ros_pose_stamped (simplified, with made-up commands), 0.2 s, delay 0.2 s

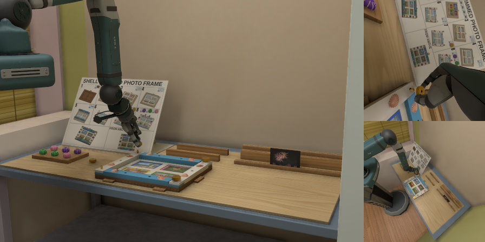R 536 181 881, 30 -26 -92, 66 75 0, 12, tips 15 27 124, 15 63 125, 7 45 63. Base. Camera -268 -1136 1259, 60 78 -19, 79 -61 -1
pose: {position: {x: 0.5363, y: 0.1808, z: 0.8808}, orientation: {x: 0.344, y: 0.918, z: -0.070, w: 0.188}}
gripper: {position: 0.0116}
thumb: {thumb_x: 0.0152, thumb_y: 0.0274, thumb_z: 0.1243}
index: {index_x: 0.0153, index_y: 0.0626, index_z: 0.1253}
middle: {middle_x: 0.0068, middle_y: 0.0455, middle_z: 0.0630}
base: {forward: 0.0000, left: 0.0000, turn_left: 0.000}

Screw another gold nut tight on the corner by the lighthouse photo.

pose: {position: {x: 0.5351, y: 0.1851, z: 0.8724}, orientation: {x: 0.342, y: 0.918, z: -0.069, w: 0.186}}
gripper: {position: 0.0000}
thumb: {thumb_x: 0.0162, thumb_y: 0.0334, thumb_z: 0.1233}
index: {index_x: 0.0153, index_y: 0.0576, index_z: 0.1243}
middle: {middle_x: 0.0068, middle_y: 0.0444, middle_z: 0.0645}
